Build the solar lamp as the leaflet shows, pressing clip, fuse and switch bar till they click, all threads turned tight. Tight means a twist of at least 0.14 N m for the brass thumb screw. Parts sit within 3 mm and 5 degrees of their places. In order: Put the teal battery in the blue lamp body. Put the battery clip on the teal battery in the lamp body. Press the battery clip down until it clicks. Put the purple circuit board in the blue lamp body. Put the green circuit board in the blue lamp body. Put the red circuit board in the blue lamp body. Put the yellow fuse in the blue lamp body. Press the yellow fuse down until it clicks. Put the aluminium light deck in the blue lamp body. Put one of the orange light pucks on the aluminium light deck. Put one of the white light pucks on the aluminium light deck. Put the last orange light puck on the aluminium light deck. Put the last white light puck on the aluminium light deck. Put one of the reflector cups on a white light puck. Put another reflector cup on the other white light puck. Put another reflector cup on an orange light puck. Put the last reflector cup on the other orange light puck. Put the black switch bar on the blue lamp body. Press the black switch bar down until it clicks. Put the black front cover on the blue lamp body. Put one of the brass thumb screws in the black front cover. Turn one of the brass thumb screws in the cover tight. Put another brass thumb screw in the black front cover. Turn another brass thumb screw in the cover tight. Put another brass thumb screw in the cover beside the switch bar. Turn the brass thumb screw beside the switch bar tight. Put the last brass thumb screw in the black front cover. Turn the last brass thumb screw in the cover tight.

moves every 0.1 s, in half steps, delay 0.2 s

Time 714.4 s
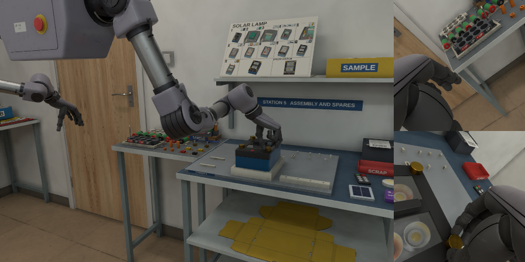C514 R565582513500600500600500492014t515534624i522565625m505560625r488543556l472540550e488541455 L357569577500600500451500413096t515512623i526395624m505394625r484394622l460398603e282500509

R505498504498608499500t502512496i500496499m500496498
R505496504498608499500t501504499i500499500m500499500
R505496503500602500500t500499500i500501500m500501500
R504496500498568499500
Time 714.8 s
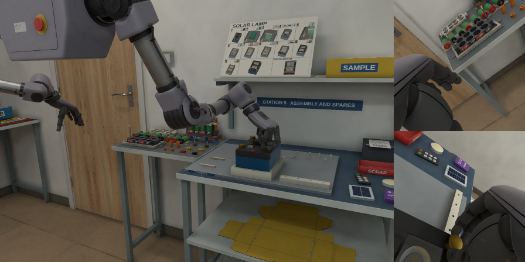C514 R565582514500600500567500426014t514534624i522565624m505561625r488543556l472540550e492537477 L357569577500600500451500413096t515512623i526395624m505394625r484394622l460398603e282500509

R503498499498522499500t501499500i500501500
R498502499500464500500i500502500m500500499
R500502500500420500500t501498500i500504500m500503500
R499500497500398500500i500502500
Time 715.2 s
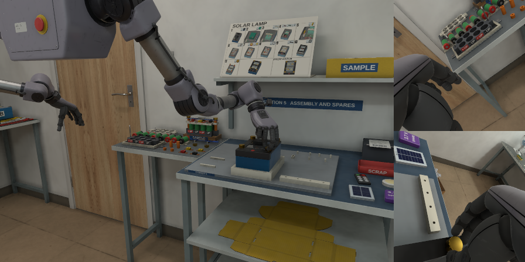C514 R565582514500600500537500407018t514531624i522566625m505562625r488543556l472540550e494534482 L358569577500600500451500413096t515512623i526395624m505394625r484394622l460398603e282500509

R499500497500392500500
R498500499500392500500t500497500i500499500m500502500r500499502l500499502
R498500499501394498500t500497500m500502500r500499505l501498505
R500500500503394499500t500497500m500502500r500499505l501497506
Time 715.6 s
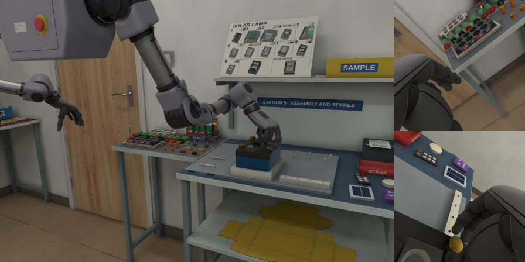C514 R565582514500600499589500454022t515530624i522569625m505565625r488543556l472540550e488541462 L358569577500600500451500413096t515512623i526395624m505394625r484394622l460398603e282499509

R501500498502392501500r500499505l500498505
R501500498502390501500r500499505l500500504
R501500498502392501500i500500501r500498504l500501503
R499500497502394501500r500499503
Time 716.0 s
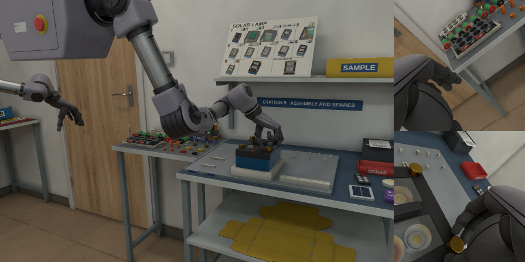C514 R565582514501600499596500528026t515526624i522568625m505567625r488542562l473537557e492538440 L358569577500600500451500413096t515512623i526395624m505394625r484394622l460398603e282499509

R501500498501392503500
R504498497501394503500
R504498500501398503500
R503498499501398503500
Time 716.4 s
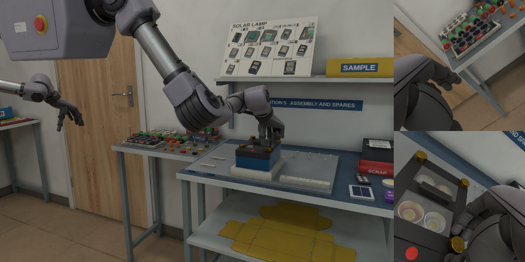C514 R565582513501600499550501587026t515526624i522568626m505568625r489540566l473538559e506526428 L358569577500600500451500413096t515512623i526395624m505394625r484394622l460398603e282499509

R503500499501396503500
R503498499501392503500
R502498501500392504500
R501498503500390504500
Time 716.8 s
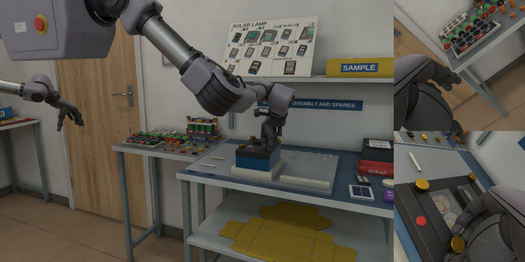C514 R566582513501600499480501598027t515526624i522569626m505568625r489540566l473538559e516520437 L358569577500600500451500413096t515512623i526395624m505394625r484394622l460398603e282500509

R501498503499392502500i500498499m500499500
R499498502499392502500t500504500i499494499m500496500
R499498502497400501500i500495500
R496496505496428503500i500501500m500496500
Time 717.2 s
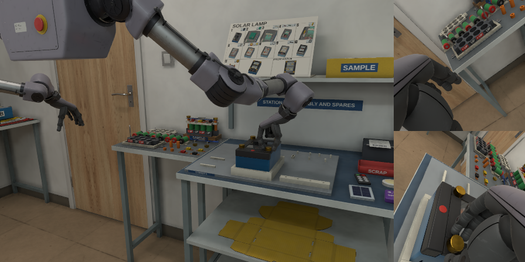C514 R566582513501600501418500557026t515526624i522567625m505567625r489540566l473538559e521517466 L358569577500600500451500413096t515512623i526395624m505394625r484394622l460398603e282500509

R496496503496468503500t500503500m500495500
R498500495497524501500t500503500
R500500496498572499500t500499500m500495500
R496502494498598499500i500501500m500498500
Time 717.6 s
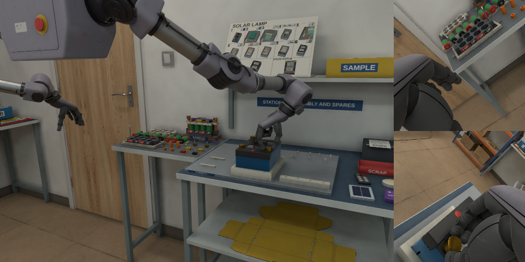C514 R566582514500600501402499521019t515530624i522567625m505562625r489540566l473538559e522512479 L358569577500600500451500413096t515512623i526395624m505394625r484394622l460398603e282500509

R497500496499606502500t501504499i500498500m500497499
R496498498501608503500t501512497i500495499m500494497r500500497l500500498
R496498498504610502500t502518495i499492498m500491496
R495500497504608502500t501515495r500500497l500500497
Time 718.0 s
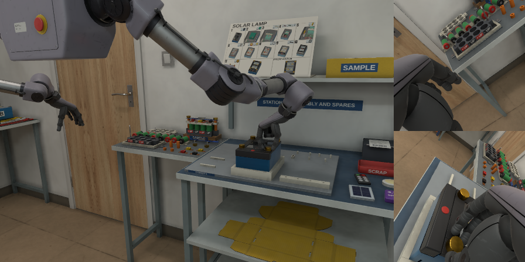C514 R566582513501600499437501577018t515531624i522567625m505561626r489540566l473538559e518520448 L358569577500600500451500413096t515512623i526395624m505394625r484394622l460398603e282499509

R496500500502610501500m500490495r500500497
R495500502502608501500t502514496i500494499l500500498
R494498504503606499500r500500497l500500498
R496498505503606499500r500501497l500500498
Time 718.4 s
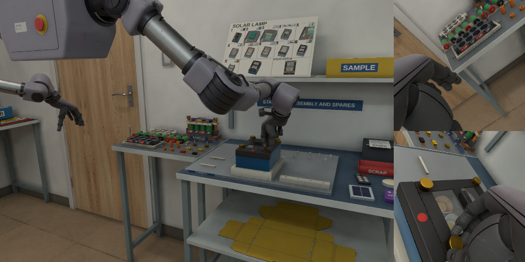C514 R566582513500600498507502600014t514534623i522564624m505561626r489540562l473538556e511522429 L358569577500600500451500413096t515512623i526395624m505394625r484394622l460398603e282500509

R496500505503608499500
R498500504503608499500t503514495r500501497l500501498
R498498504501610498500
R498498504501612498500
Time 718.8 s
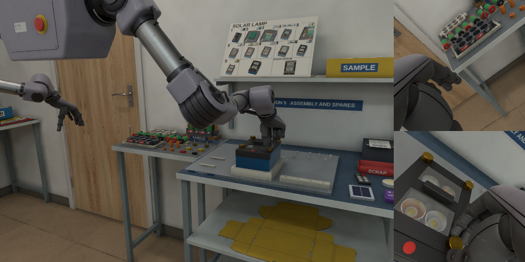C514 R565582513499600500572501569014t514534624i522564625m505561625r488541558l473538554e498533432 L358569577500600500451500413096t515512623i526395624m505394625r484394622l460398603e282500509

R500498504501612498500m500490496r500501499l500501498
R500498504498610499500
R502498505498610499500
R502498505498610499500
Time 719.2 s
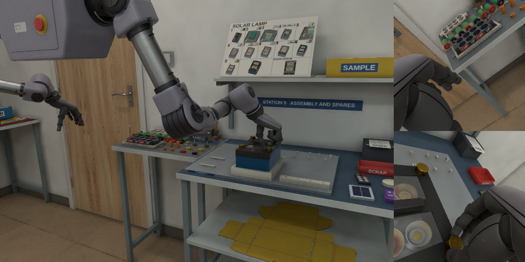C514 R565582513500600501600500500014t515533624i522564625m505560625r488542556l472539552e488541452 L358569577500600500451500413096t515512623i526395624m505394625r484394622l460398603e282500509

R502498505498610499500m500492496l500501500
R503498504500610500500t501507498i500498499m500496498
R503498504500608500500t501500500i500501500m500500501l500499500
R502498501498582499500t500499500m500501500l500499500
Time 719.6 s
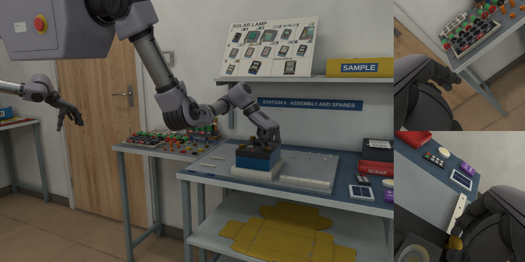C514 R565582514500600500572500430014t515533624i522564625m505560625r488543556l472540551e491537475 L358569577500600500451500413096t515512623i526395624m505394625r484394622l460398603e282500509

R502498501498542499500i500501500
Rt500499500i500501500m500500499
Rt500499500i500502500m500501499
Rt501496500i500504500m500503499
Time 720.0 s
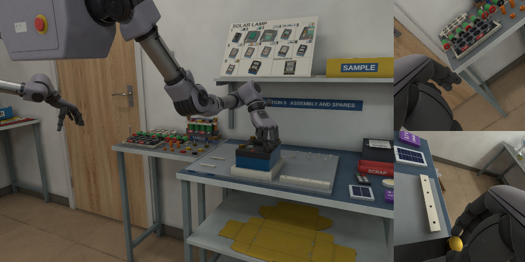C514 R565582514500600500533500406018t514531624i522565625m505562626r488543556l472539551e496532484 L358569577500600500451500413096t515512623i526395624m505394625r484394622l460398603e282500509

Ri500503500m500504500
Ri500501500m500503500
R500500500500474500500i500499500m500503500r500499504l500499503
R499500502500436500500t500499500m500502500r500499505l500499504
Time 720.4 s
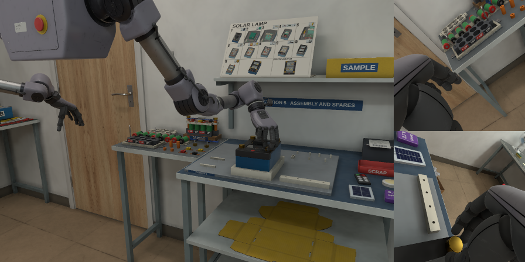C514 R566582514500600500533500405024t515528624i522568625m505566625r488543556l472539551e496532484 L358569577500600500451500413096t515512623i526395624m505394625r484394622l460398603e282500509

R496502498500408500500r500499505l500499505
R496502498500398500500r500499505l500499505
R499500497500396500500r500499505l500499504
R500500500500396500500t500499500r500499504
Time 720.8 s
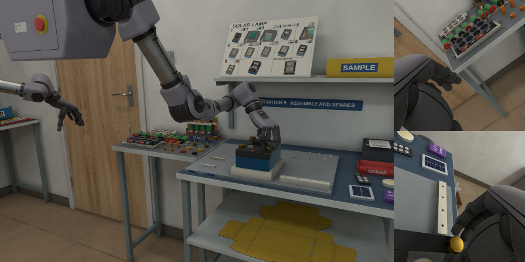C514 R565582514500600500571500430026t515527624i522567625m505568625r488541561l473538555e489539471 L358569577500600500451500413096t515512623i526395624m505394625r484394622l460398603e282500509

R499500497501396498500i500501500l500500502
R500500500503396499500
R501498498502398501500
R501498498502398501500t500499500i500502500
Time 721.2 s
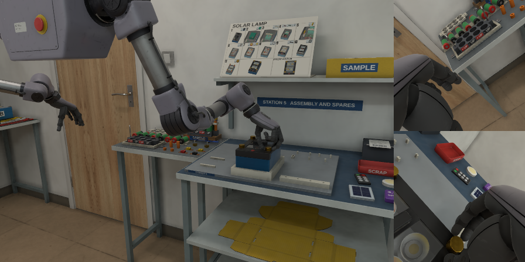C514 R565582514500600499600500495027t515526624i522568625m505568625r489540566l473537559e488541449 L358569577500600500451500413096t515512623i526395624m505394625r484394622l460398603e282499509

R500498500502398501500t500503500i500498500m500497500
R498500499502396501500t500504500i500497500m500495500
R500498500504420502500
R503498499504460502500t500503500i500497500m500495500
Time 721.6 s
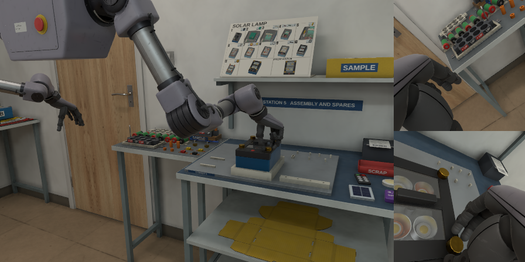C514 R565582514500600499578500562026t515527624i522568625m505567625r489540566l473538560e499532431 L358569577500600500451500413096t515512623i526395624m505394625r484394622l460398603e282499509

R500500500502516501500t500503500i500497500m500501500
R497502501500564500500i500497500
R496502503502594501500t500503500i500497500
R501500503500604500500t500503500i500501500
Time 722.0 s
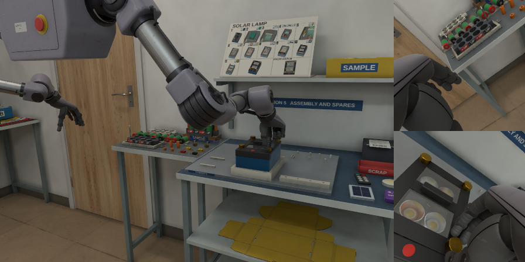C514 R565582513500600500568500574018t515531624i522564625m505563625r489540566l473538560e499532431 L358569577500600500451500413096t515512623i526395624m505394625r484394622l460398603e282500509

R502500501500606500500t500503500
R501500503498606499500i500498499m500498499
R501500503498602499500t501509497i500494499m500495498r500500498l500500498
R501498503498604499500t502515495i499491498m500492497r500500497
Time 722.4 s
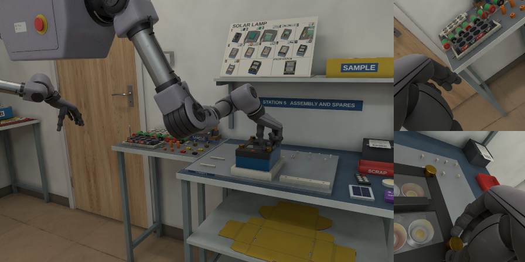C514 R565582514500600501599500512018t515532624i522565625m505565625r489540566l473538560e489541449 L358569577500600500451500413096t515512623i526395624m505394625r484394622l460398603e282500509

R502498501498604499500t502516494l500500497
R502498501498606499500t502515495i499492498r500500497
R502498501498606499500t501507498i500496499m500498499r500500499l500500499
R502498501498604499500t500499500i500501500m500501500r500500502l500500501
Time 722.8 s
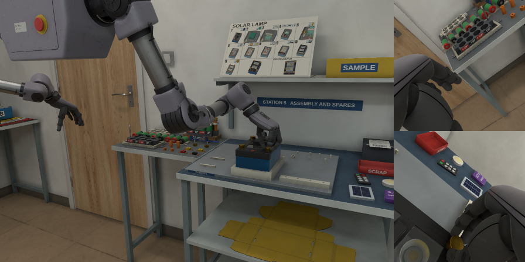C514 R565582514500600501582500443014t514534624i522563625m505562624r489540563l473538557e489539470 L358569577500600500451500413096t515512623i526395624m505394625r484394622l460398603e282500509

R500498500497552501500r500500502
R500498500499470502500t500499500i500501500m500501500
R497502496500412500500t500499500i500501500m500501500l500500501
R497502496500394500500t500498500i500502500m500502500
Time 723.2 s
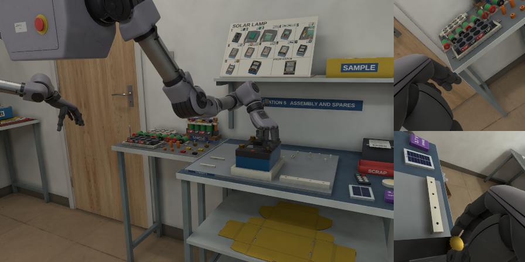C514 R566581514500600500545500411018t514532624i522565625m505564625r489540564l473538558e493535479 L358569578500600500451500413096t515512623i526395624m505394625r484394622l460398603e282500509

R498500499500394500500t500497500i500503500m500503500
R500498500501392498500m500501500
R499500497501390498500t501497500i500501500m500501500r500500501
R499500497502390501500t501497500r500500502l500500501
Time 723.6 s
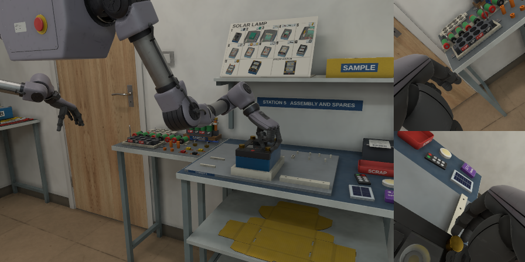C514 R565582514500600499593500463022t514530624i522567625m505567625r489540564l473538558e487541459 L358569577500600500451500413096t515512623i526395624m505394625r484394622l460398603e282499509

R501498498502390501500
R502498501502390501500
R500500500502390501500
R500498500504394502500
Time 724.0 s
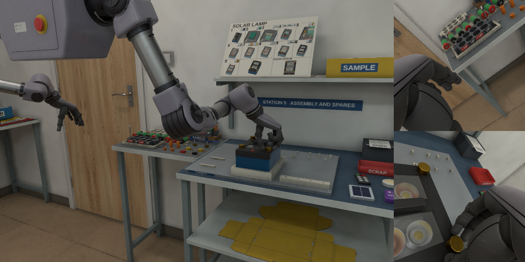C514 R565582514500600499592500539026t515526624i522568625m505567625r489540565l473538559e494537437 L358569577500600500451500413096t515512623i526395624m505394625r484394622l460398603e282499509

R501498498504394502500
R501498498502396501500
R503498499502398501500
R502498501502394501500m500501500
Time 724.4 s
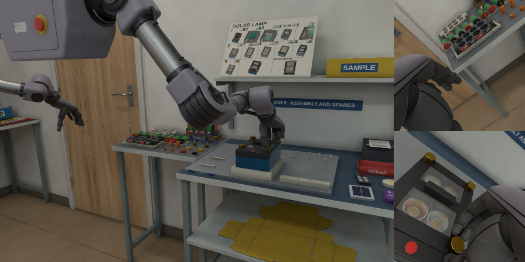C514 R565582513500600499541501591026t515526624i522568625m505567625r489540566l473538559e508525428 L358569577500600500451500413096t515512623i526395624m505394625r484394622l460398603e282499509

R502498501502390501500
R502498501501390503500m500501501
R500498500501392503500
R501498503501392503500
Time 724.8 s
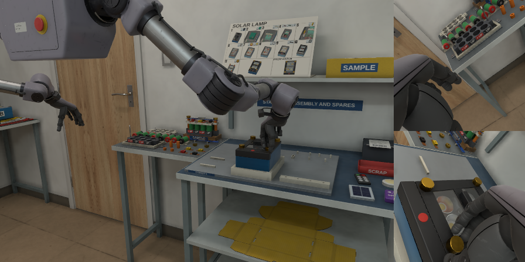C514 R566582513501600499468501595027t515526624i522568625m505568625r489540566l473538559e517520441 L358569577500600500451500413096t515512623i526395624m505394625r484394622l460398603e282500509

R501498503499392502500
R500498504497396501500
R498498504497414501500
R496496503497448501500
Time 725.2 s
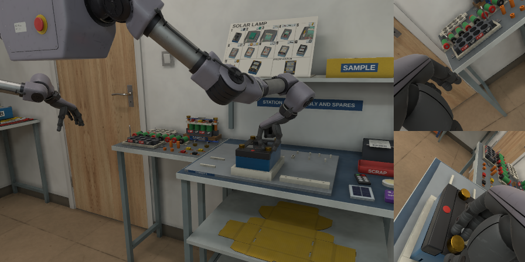C514 R566582513500600501412500548027t515526624i522568625m505568626r489540566l473538559e521515471 L358569577500600500451500413096t515512623i526395624m505394625r484394622l460398603e282500509

hold
hold
hold
hold
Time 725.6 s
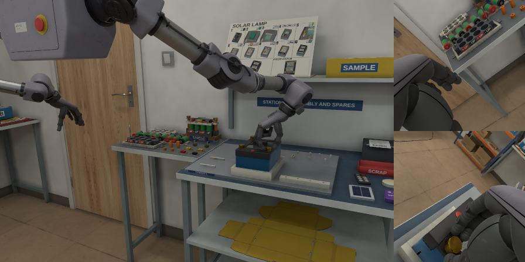C514 R566582513500600500402500518027t515526624i522568625m505568626r489540566l473538559e522510481 L358569577500600500451500413096t515512623i526395624m505394625r484394622l460398603e282500509

R501502498t500501500i500498500m500498499
Rt500504500i500495500m500494499
Rm500495500
Ri500495500m500496500
